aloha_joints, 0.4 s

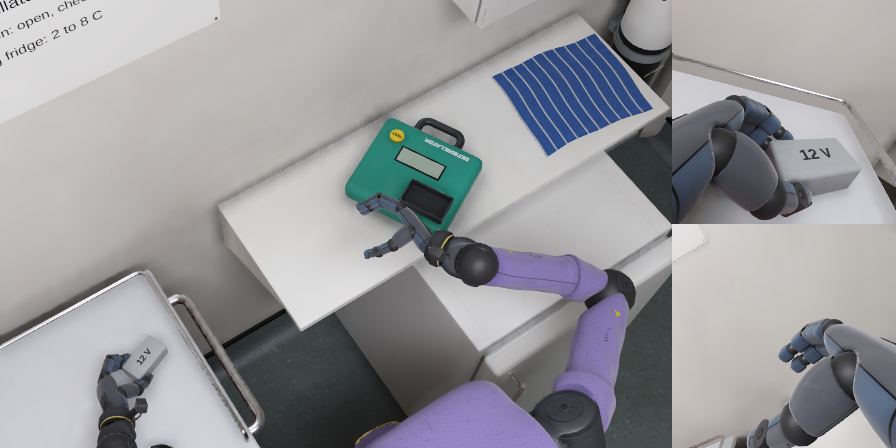R joints 61 59 -41 130 38 -55 119, 528 -185 1212, 45 82 -35, 89 -45 9, 70, tips 17 -3 106, 26 83 106, 7 83 106. L joints 28 26 -7 88 50 -48 43, 628 272 936, 33 -75 -58, -92 -39 -1, 39, tips 17 -12 106, 26 -67 107, 7 -67 107. Torso joints 358. Camera -53 322 2676, 38 -28 -88, -55 -83 3
[0.492, 0.458, -0.129, 1.534, 0.873, -0.835, 0.749, 0.48, 0.017, -0.012, 0.106, 0.026, -0.067, 0.107, 0.007, -0.067, 0.107, 1.065, 1.024, -0.711, 2.271, 0.660, -0.955, 2.073, 0.85, 0.017, -0.003, 0.106, 0.026, 0.083, 0.106, 0.007, 0.083, 0.106, 0.358]

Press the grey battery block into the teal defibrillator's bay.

[0.509, 0.468, -0.123, 1.565, 0.863, -0.873, 0.781, 0.31, 0.018, -0.026, 0.104, 0.026, -0.055, 0.105, 0.007, -0.060, 0.106, 1.063, 1.016, -0.730, 2.241, 0.682, -0.913, 2.022, 0.85, 0.017, -0.002, 0.105, 0.026, 0.083, 0.106, 0.007, 0.083, 0.106, 0.358]
